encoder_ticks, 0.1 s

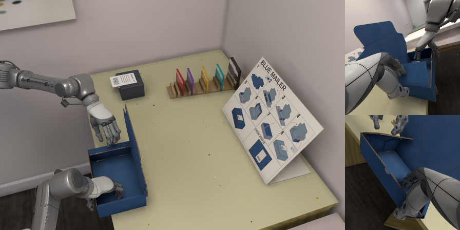R joints 29 33 -65 116 12 -76 57, 513 -63 21, -6 -3 -100, 93 35 -6, 79, tips 11 4 134, 25 99 135, 6 99 135, -11 99 131. L joints 23 44 -33 112 74 -51 -15, 569 134 99, -1 -36 -93, -52 80 -30, 41, tips 14 -22 134, 25 -79 135, 6 -79 135, -11 -80 131. Torso joints 796. Base. Camera 534 -736 1074, 23 67 -71, 95 -32 1
2373,2429,1314,3369,2181,1188,2701,79,11,4,134,25,99,135,6,99,135,-11,99,131,2306,2551,1676,3323,2894,1471,1880,41,14,-22,134,25,-79,135,6,-79,135,-11,-80,131,796,0,0,2048

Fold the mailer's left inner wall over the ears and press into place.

2378,2426,1313,3353,2210,1189,2694,86,11,3,134,25,99,136,8,112,137,-11,99,131,2348,2554,1664,3268,3014,1443,1709,31,15,-32,132,25,-73,134,6,-77,134,-11,-80,131,795,0,0,2048
